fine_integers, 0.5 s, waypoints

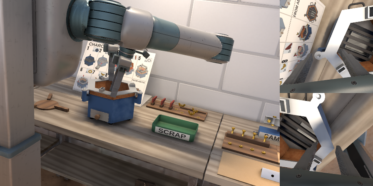R 381 -133 160, -10 21 -97, -87 -49 -2, 55. L 576 -20 160, 0 -1 -100, -87 -50 0, 82. Base. Camera -647 -620 589, 88 31 -35, 37 -92 11
38140,-13261,15991,-25928,15054,2861,5501,57602,-2002,15958,27120,-15741,66,8155,0,0,0

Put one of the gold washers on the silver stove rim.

43325,-17651,20049,-28363,9820,2080,5501,53176,5503,19966,27113,-15749,80,8155,-14,-5,1
